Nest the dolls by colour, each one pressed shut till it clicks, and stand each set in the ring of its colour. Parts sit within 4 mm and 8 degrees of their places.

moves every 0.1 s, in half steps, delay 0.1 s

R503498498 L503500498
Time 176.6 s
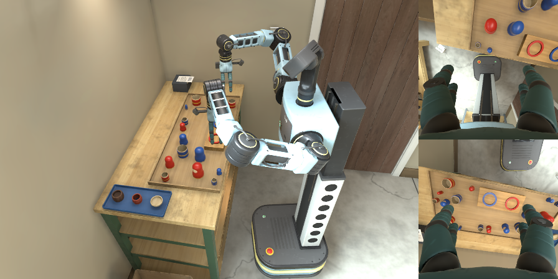C543 R509704578500600500501500400111t519434631i519566631m481566631r481434631e580661604 L494706484500600500499500600111t519566631i519434631m481434631r481566631e517664413

B501496501
B504486503
B507472507
B511460510
B513452512
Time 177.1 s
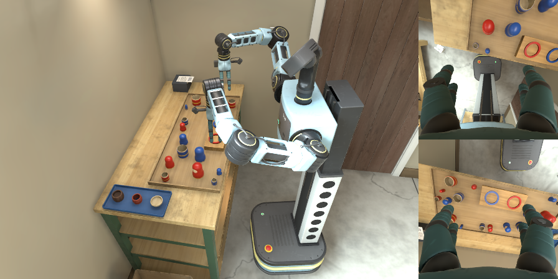C543 R506703582500600500502500400111t519434631i519566631m481566631r481434631e577661609 L492706489500600501497499600111t519566631i519434631m481434631r481566631e517664417

B514448512
B514450512
B512457510
B509468508
B505481505
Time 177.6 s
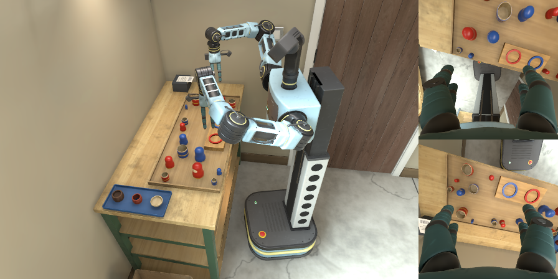C543 R495704604500600499506499400111t519434631i519566631m481566631r481434631e565661633 L485706510501600499494501600111t519566631i519434631m481434631r481566631e512664438

hold
hold
hold
hold
L499500506
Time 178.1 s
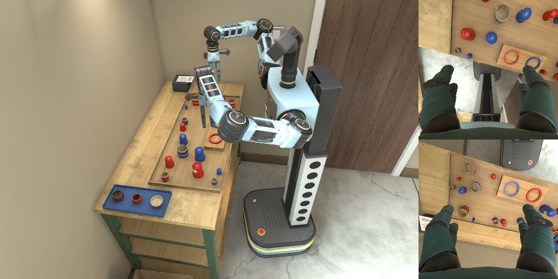C543 R493703606500600500507500400111t519434631i519566631m481566631r481434631e562661637 L484706512500600500493500600111t519566631i519434631m481434631r481566631e511664442

hold
hold
L504498495
hold
hold
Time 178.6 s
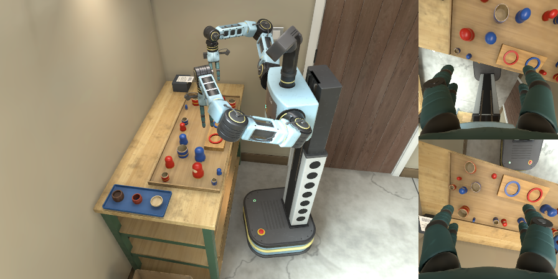C543 R493704607500600500507500400111t519434631i519566631m481566631r481434631e562661637 L483706513500600500493500600111t519566631i519434631m481434631r481566631e511664442

hold
hold
R499500503498498501500
R495502513495496503500
R483508531487492506500
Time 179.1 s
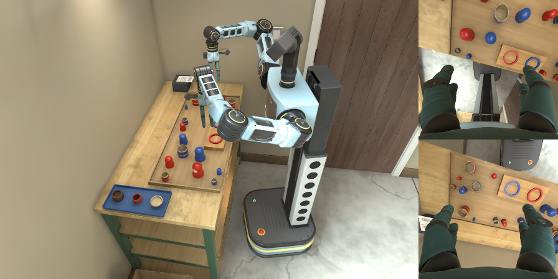C543 R492704607500600499507499400111t519434631i519566631m481566631r481434631e562661637 L483706513500600500493500600111t519566631i519434631m481434631r481566631e511664443

R470518552480484509500
R459534570475476513500
R447554578473468517500e484588523
R436576573474458518500e468602520
R425598557476444519500e445608512
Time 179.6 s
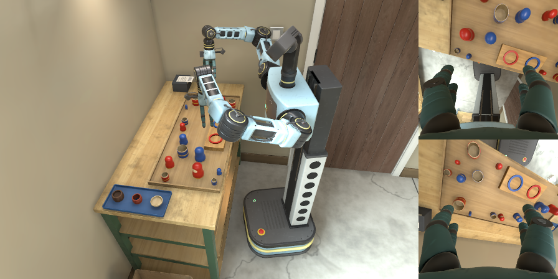C543 R484711620493598481523483404111t519434631i519566631m481566631r481434631e562673641 L483706513500600500493500600111t519566631i519434631m481434631r481566631e511664443

R412616534482432520500e423602497 Le499502503
R402624510492422520500e402590485
R396614487504414519500e386566469
R396596472515408519500e380538457
R398570469524406517500e380510447
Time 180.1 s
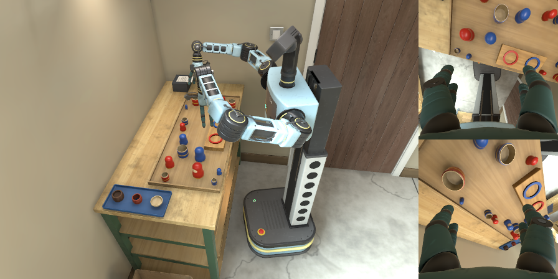C543 R464735625496594467571480433111t519434631i519566631m481566631r481434631e545694640 L483706513500600500493500600111t519566631i519434631m481434631r481566631e511664442

R406540473533410516500e387490442
R417512485538418513500e403474441
R429490496540430512500e422464447
R443476505536444509500e439466454
R460472508529460507500e459470462
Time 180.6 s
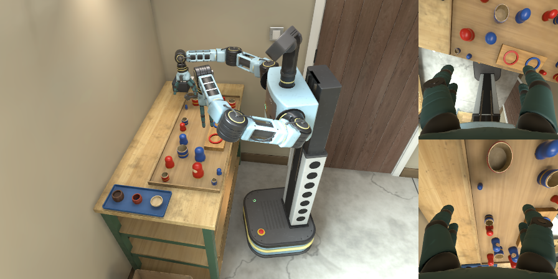C543 R446742621502599486598495481111t519434631i519566631m481566631r481434631e522692629 L483706513500600500493500600111t519566631i519434631m481434631r481566631e511664442

R476478507518476505500e473482475
Re486492487
hold
hold
hold
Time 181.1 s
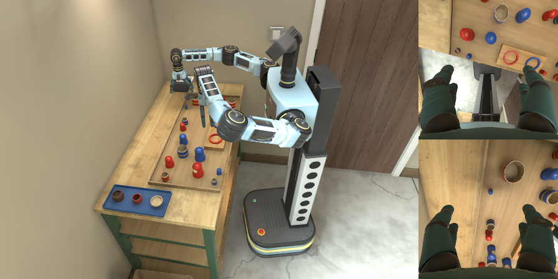C543 R440739623500600499600500499111t519434631i519566631m481566631r481434631e517688624 L483706513500600500493500600111t519566631i519434631m481434631r481566631e511664443

hold
hold
hold
R507496495
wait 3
R503500498t500501500i500499500m500499500r500501500 L501498494
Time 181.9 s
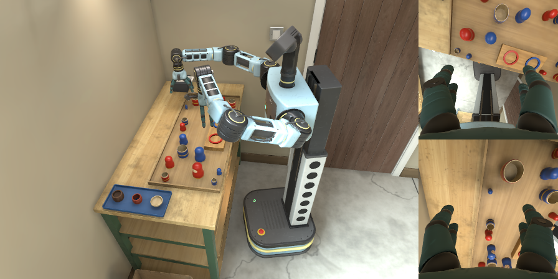C543 R441739623500600499600500499111t519434631i519566631m481566631r481434631e518688625 L483706513500600500493500600111t519566631i519434631m481434631r481566631e511664442

R503510498t500512500i500488500m500488500r500512500 L496500481500498500500
R503524498 L489500464500494500500
R503544498503500501500t500511500i500489500m500489500r500511500 L479500439500490500500
R503560498t500511499i500490499m500490499r500510499 L474498416500486500500
R501578497t500511500i500489500m500489500r500511500 L470498390500480500500
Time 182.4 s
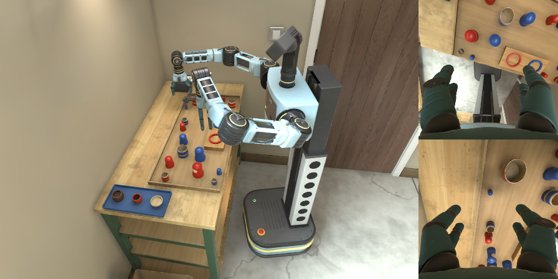C543 R441744623500600500600500499090t519447631i519553632m481553632r481447632e518690625 L481706506501600500489500599111t519566631i519434631m481434631r481566631e512664439

R502590499t500511500i500489500m500489500r500511500 L470498372500478500500
R503590498t500512500i500489500m500489500r500511500 L475498362500476500500
R503580498t500511500i500489500m500489500r500511500 L483498359498476501500
R503560498t500505500i500491500m500491500r500509500 L493500359498476501500
R503542498t500503500i500495500m500495500r500505500 L500500359498476501500e559512423
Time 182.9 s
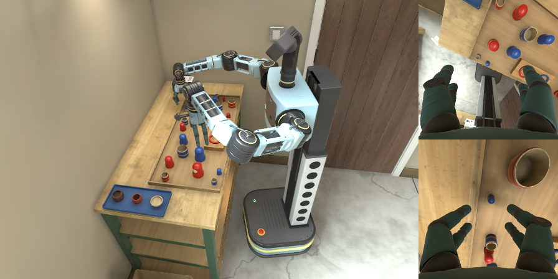C543 R441762623500600500600500499056t519465631i519538631m481538631r481462631e517696624 L475706479500600501472499596111t519566631i519434631m481434631r481566631e519668421

R504522499t500503499i500496499m500496499r500504499 L510500359500476500500
Rt500512498i500485497m500485497r500515497 L518498361499476498500
Rt500504499i500493499m500493499r500507499 L526498365499476498500
R502498499t500497501i500502501m500502501r500498501 L533498368497476499500
Ri500507501m500507501r500493501 L539498371497476499500
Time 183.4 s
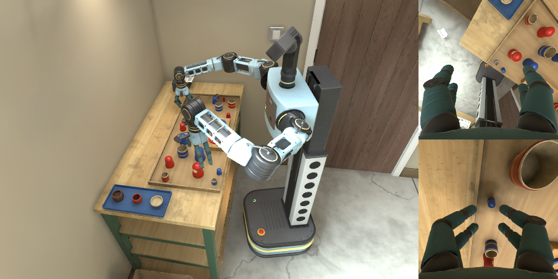C543 R441767623500600501600500499037t519473630i519526630m481526630r481474630e517698623 L477706449500600501456499590111t519566631i519434631m481434631r481566631e533672404

L547498375497476499500
L555498379497476499500
L563498383498476501500
L569498389500476500500
L574500396499476498500
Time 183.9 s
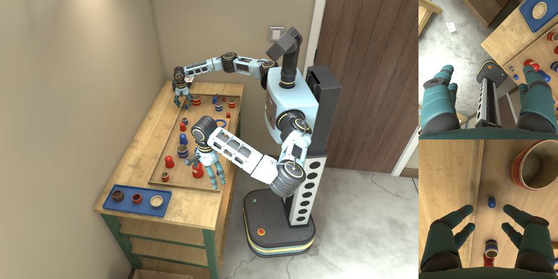C543 R441767623500600501600500499049t519467631i519533631m481533631r481467631e517699623 L488706423500600501440499580111t519566631i519434631m481434631r481566631e551678393

L570500408499478498500
L564500424499480498500
L548498447497486499500
L533498467497490499500e530506498
L522498480e516502499
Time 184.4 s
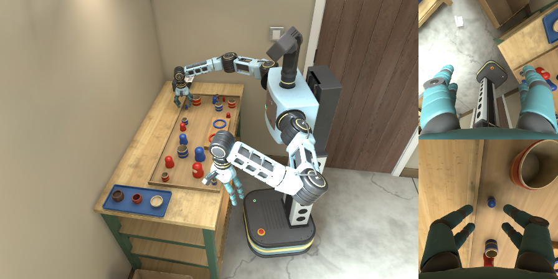C543 R441766623500600501600500499049t519467631i519533631m481533631r481467631e517699623 L501706405500600501429499571111t519566631i519434631m481434631r481566631e567685389

L515498487499496498500e512502499
L512500492e506504501
Le500500500
L503498501500500500500e498500501
Le497498499
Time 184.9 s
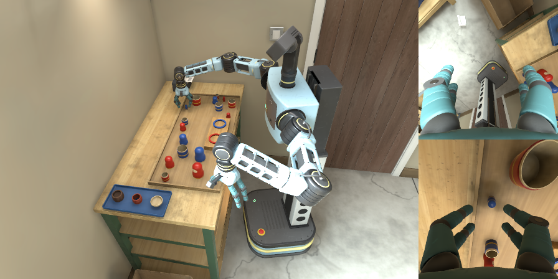C543 R441766623500600501600500499049t519467631i519533631m481533631r481467631e516698623 L504706403500600500428500569111t519566631i519434631m481434631r481566631e570685388

Le498500501
Le497498499
L503500501e497500499
Le498500501
Le497500499
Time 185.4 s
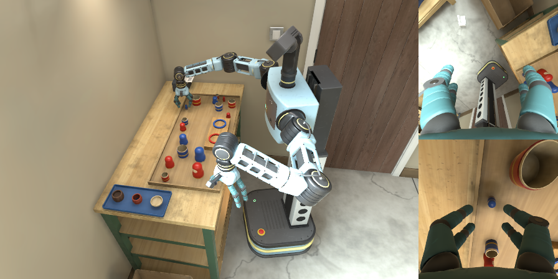C543 R441766623500600501600500499049t519467631i519533631m481533631r481467631e516698623 L503706403500600500428500569111t519566631i519434631m481434631r481566631e570685388

Le497498499
R501500502 Le497498499
Le497498499
Le497500499
Le497500499
Le497500499
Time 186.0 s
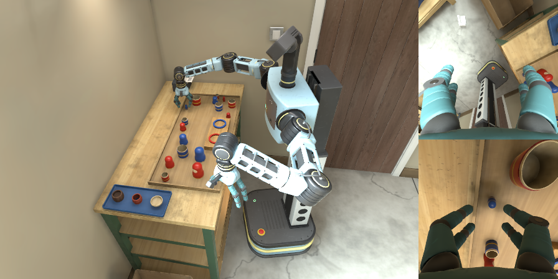C543 R441767623500600501600500499049t519467631i519533631m481533631r481467631e516698623 L503706403500600500428500569111t519566631i519434631m481434631r481566631e570685388

R503498501 Le498500501
hold
hold
R507488500
R512482499
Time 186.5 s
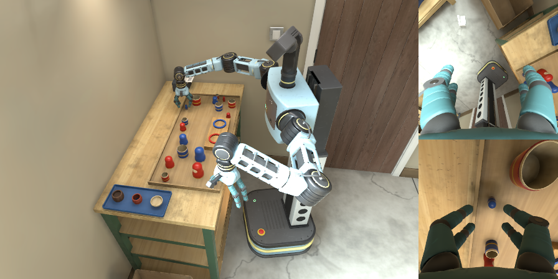C543 R441767623500600501600500499049t519467631i519533631m481533631r481467631e516698623 L503706403500600500428500569111t519566631i519434631m481434631r481566631e570686388

R514488500
R513502501499500498500
R509510499
R504508499
hold
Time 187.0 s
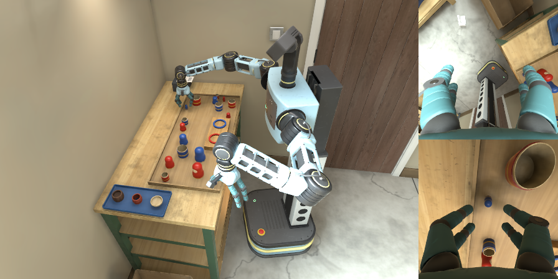C543 R443766623500600500600500499050t519467631i519533631m481533631r481467631e518698624 L504706403500600500428500569111t519566631i519434631m481434631r481566631e570685388

R503500501
hold
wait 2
R503508501t500512500i500488500m500488500r500512500
R502516499
R502526499t500513500i500488500m500488500r500512500
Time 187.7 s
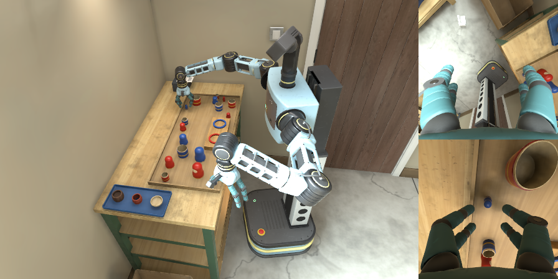C543 R443767623501600500600499499039t519473632i519528631m481528631r481472631e518698624 L503706403500600500428500569111t519566631i519434631m481434631r481566631e570685388

R502528499t500513500i500488500m500488500r500512500
R503524501t500511500i500488500m500488500r500512500
R503514501t500506499i500493500m500493500r500507500
Ri500498500m500495500r500505500
Rt500504499i500496499m500498499r500502499
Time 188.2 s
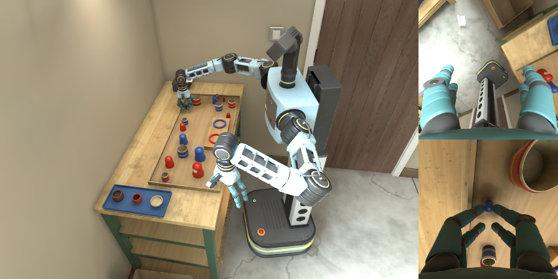C543 R443772623501600500600499499012t519487632i519515632m481513631r481487631e517700623 L503706403500600500428500569111t519566631i519434631m481434631r481566631e570685388

Rt500506498i500493497m500496498r500504498
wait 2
Rt500504499
R503496501
R503490501
R504474495
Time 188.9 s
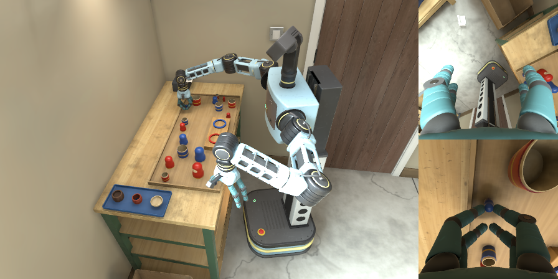C543 R443772623501600500600499499011t519488631i519515631m481509629r481491629e517700623 L503706403500600500428500569111t519566631i519434631m481434631r481566631e570685388

R508460487
R518452463
R528452439
R541460411
R547466392500498500500
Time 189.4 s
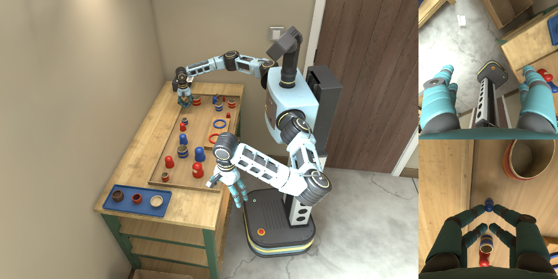C543 R445764618500600500600500499011t519488631i519515631m481509629r481491629e520697626 L503706403500600500428500569111t519566631i519434631m481434631r481566631e570685388

R553476380
R556482376
R557488375
R557490375
R556492374e477498482
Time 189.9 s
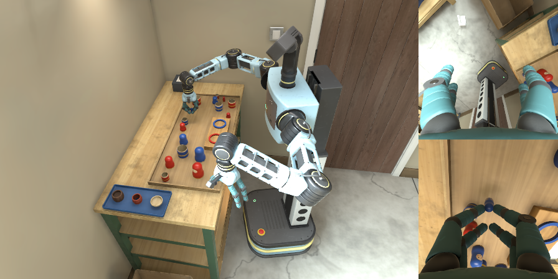C543 R455759593500600501600500500011t519488631i519515631m481509629r481491629e523696629 L503706403500600500428500569111t519566631i519434631m481434631r481566631e570685388

R556492374497498499500
R556494374
R556494374
R556494374
R556492376
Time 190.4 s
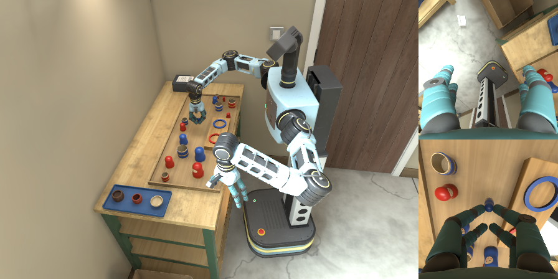C543 R466758568499600501600501501011t519488631i519515631m481509629r481491629e517696623 L503706403500600500428500569111t519566631i519434631m481434631r481566631e570685388

R556492376
R556492376500498500500
R556492376e447502417
R556492376e450500410
R554492378
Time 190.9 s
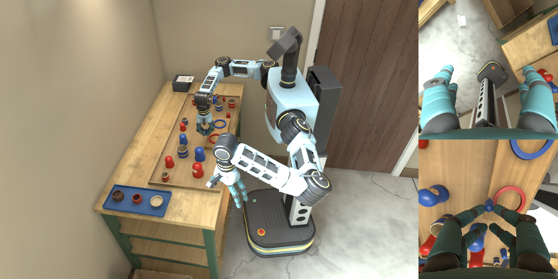C543 R479756538500600501600500502011t519488631i519515631m481509629r481491629e506698609 L503706403500600500428500569111t519566631i519434631m481434631r481566631e570685388

R555492379497498499500
R555492379
R557492378
R556492376
R555492379
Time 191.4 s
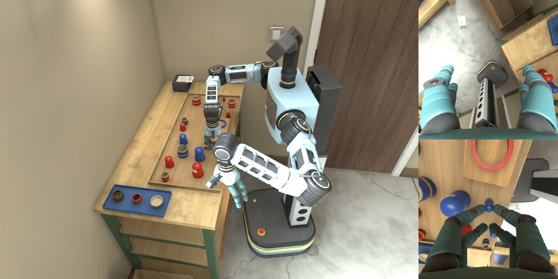C543 R490754511500600501600500503011t519488631i519515631m481509629r481491629e498699587 L503706403500600500428500569111t519566631i519434631m481434631r481566631e570685388

R550494390
R543494404
R535494427
R525496449
R515498473
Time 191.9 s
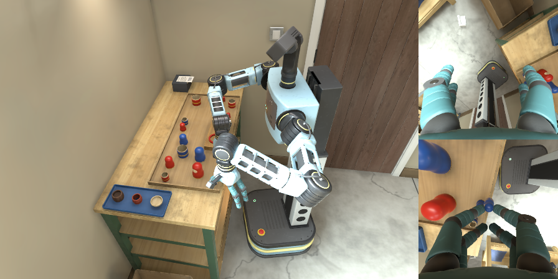C543 R500753488500600501600500503011t519488631i519515631m481509629r481491629e498699564 L504706403500600500428500569111t519566631i519434631m481434631r481566631e570685388

R506498488
hold
hold
hold
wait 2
R501500504
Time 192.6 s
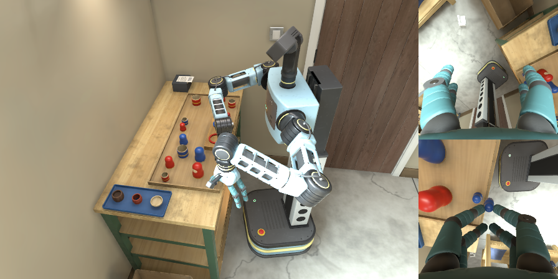C543 R502753484500600500600500503011t519488631i519515631m481509629r481491629e498699560 L504706403500600500428500569111t519566631i519434631m481434631r481566631e570685388

hold
hold
hold
B500501499
B502507495
B505519488
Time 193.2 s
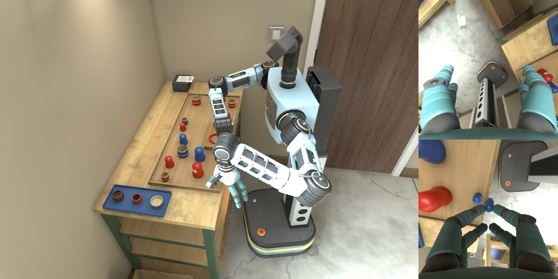C543 R502753484500600500600500503011t519488631i519515631m481509629r481491629e498699561 L503706403500600500428500569111t519566631i519434631m481434631r481566631e570685388

B510532479
B513542472
B515548467
B515550466
B515548468
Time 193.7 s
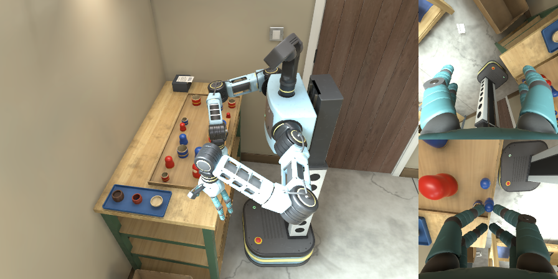C543 R494753472500600500600500494011t519488631i519515631m481509629r481491629e498699550 L488707391501600500434500575111t519566631i519434631m481434631r481566631e556685373

B512540473
B509529480
B505515489
hold
hold
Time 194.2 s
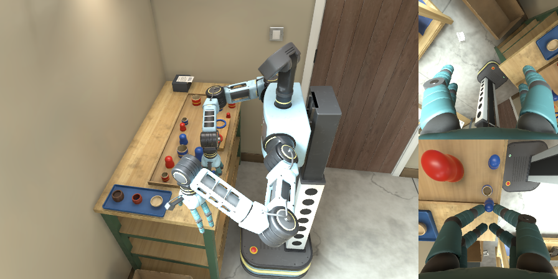C543 R487753463500600500599500486011t519488631i519515631m481509629r481491629e496699540 L475707382501600500440500580111t519566631i519434631m481434631r481566631e539685358

hold
R501500499500498500500
hold
hold
hold
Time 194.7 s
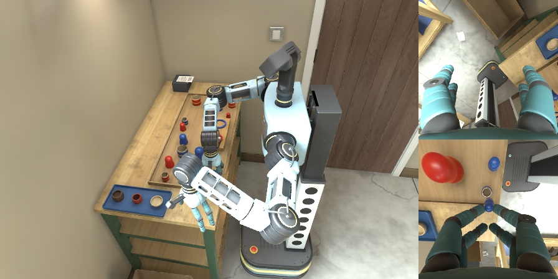C543 R487753464500600500599500487011t519488631i519515631m481509629r481491629e496699540 L476706383501600500440500580111t519566631i519434631m481434631r481566631e539685358

hold
R504514507
R503530509500502500500
R503540509
R503538506
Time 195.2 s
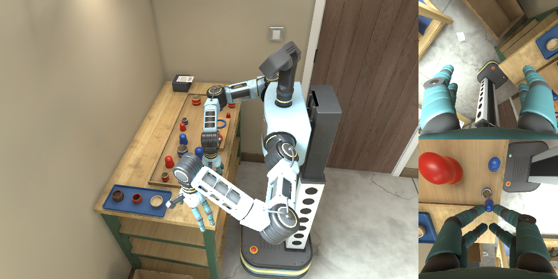C543 R487756464500600500599500487011t519488631i519515631m481509629r481491629e496700540 L476706383500600500440500580111t519566631i519434631m481434631r481566631e539685358

R501526504499502501500
hold
R503504503
hold
hold
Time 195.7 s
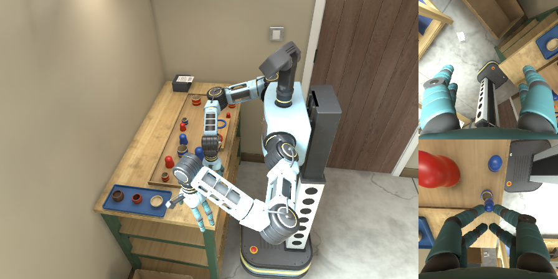C543 R487761465500600500599500486011t519488631i519515631m481509629r481491629e497702541 L476706383500600500440500580111t519566631i519434631m481434631r481566631e539685358

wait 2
R500502506
R497508508
R496514510
R497518508
R500524506
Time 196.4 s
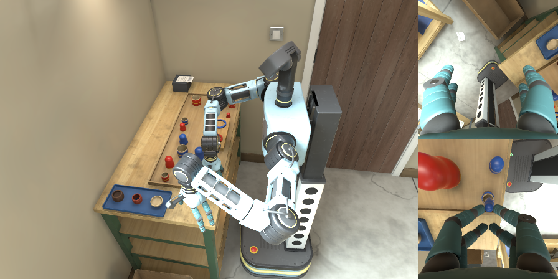C543 R487763466500600500599500486011t519488631i519515631m481509629r481491629e497703542 L476706383500600500440500580111t519566631i519434631m481434631r481566631e539685358

R500530503
R501532501
R503530500
R504524501
R501518501
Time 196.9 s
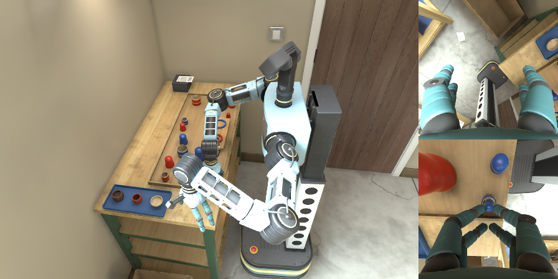C543 R486769466500600500599500486011t519488631i519515631m481509629r481491629e498706542 L476706383500600500440500580111t519566631i519434631m481434631r481566631e539685358

R501510501500500500500
hold
hold
Rt500503499i500494498
Rt500501500i500498500
Rt500499500i500501500m500501500r500499500
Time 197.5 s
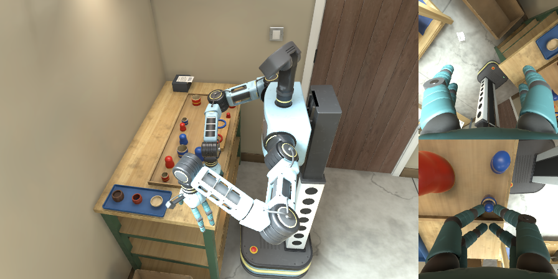C543 R486771466500600500599500486011t519488631i519515631m481509629r481491629e498707541 L476706383500600500440500580111t519566631i519434631m481434631r481566631e539685358

Rt500497500i500503500m500504500r500496500
Rt500495499i500505499m500506500r500494500
Rt500481499i500517499m500518501r500482501
Rt500476500i500520500m500523502r500477502
Rt500483500i500514500
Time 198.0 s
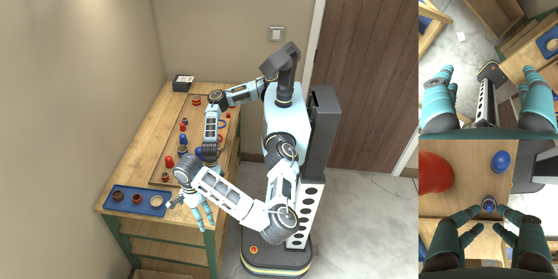C543 R486771466500600500599500486034t519475631i519526631m481520630r481480630e498707541 L476706383500600500440500580111t519566631i519434631m481434631r481566631e539685358

Rt500493500m500512501r500488501
Rm500506500r500494500
hold
R503496503
hold
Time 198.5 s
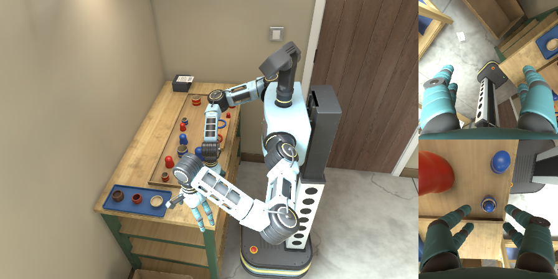C543 R486771466500600500599500486055t519464631i519536631m481535631r481465631e498707542 L476706383500600500440500580111t519566631i519434631m481434631r481566631e539685358

R501490501
R501484501
R504470504
R507460513500502500500
R515456536500508500500
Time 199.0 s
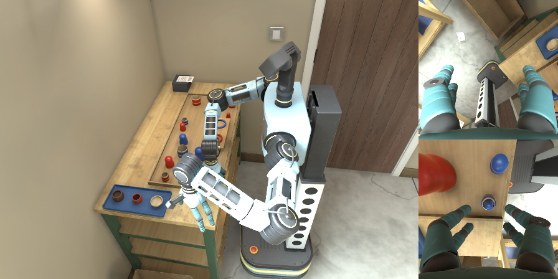C543 R486767466500600500599500486055t519464631i519536631m481536631r481464631e498706542 L476706383500600500440500580111t519566631i519434631m481434631r481566631e539685358

R525462560500514500500
R533480577500518500500 L503498503
R534498578501518499500
R526518558501514499500
R515528533
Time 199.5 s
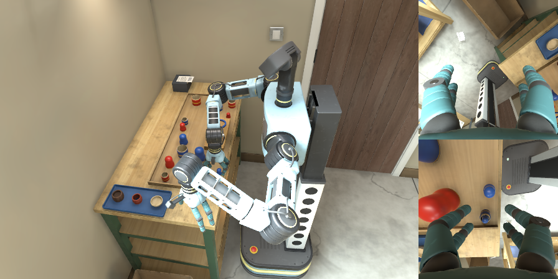C543 R492762479500600500597500475055t519464631i519536631m481536631r481464631e498703554 L476706383500600500440500580111t519566631i519434631m481434631r481566631e539685358

R507524513
R503516506
hold
hold
hold
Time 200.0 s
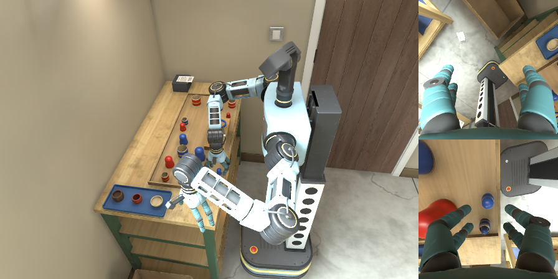C543 R493766482500600500596500473055t519464631i519536631m481536631r481464631e499705558 L476706383500600500440500580111t519566631i519434631m481434631r481566631e539685358

hold
hold
R501510501t500506500i500494500m500494500r500506500
R501520501t500512500i500488500m500488500r500512500
R501530501t500512500i500488500m500488500r500512500
R501532501t500512500i500488500m500488500r500512500
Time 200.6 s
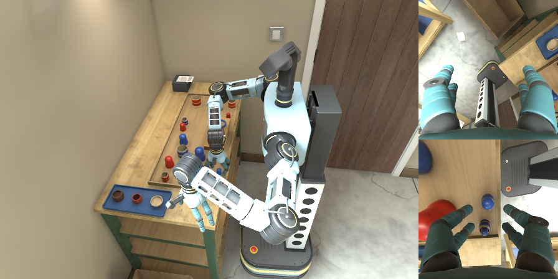C543 R493768482500600500596500473045t519469631i519531631m481531631r481469631e499706558 L476706383500600500440500580111t519566631i519434631m481434631r481566631e539685358

R503526503t500512500i500488500m500488500r500512500
R503516503t500502499i500497499m500497499r500503499
R501506501t500505498i500492497m500491497r500509497
Rt500506498i500490497m500490497r500510497
hold
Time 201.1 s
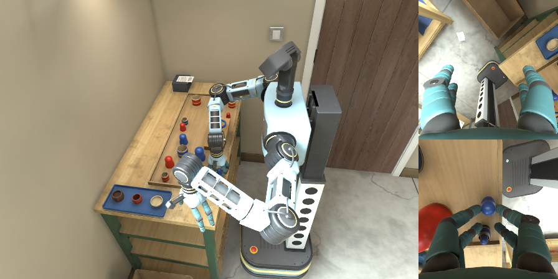C543 R493773482500600500596500473021t519481630i519519630m481518630r481482630e500708557 L476706383500600500440500580111t519566631i519434631m481434631r481566631e539685358

hold
R503500503i500491497
Rt500506498
R503496503
R501490501
R501476501
